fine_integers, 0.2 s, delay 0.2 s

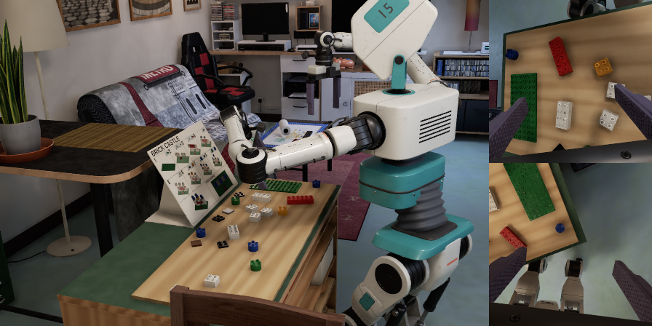R 436 -58 323, 0 0 -100, 0 -100 0, 128. L 416 261 155, -6 -50 -86, -58 72 -37, 128. Base. Camera -897 1406 803, 74 -59 -33, -64 -77 -4
43627,-5831,32300,31412,-3,2,12800,41586,26119,15466,8466,-27120,6966,12800,0,0,0

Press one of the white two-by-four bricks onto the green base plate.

43636,-5863,32293,31419,-1,-2,12800,44661,21949,13061,7425,-28226,4700,12800,-2,3,4
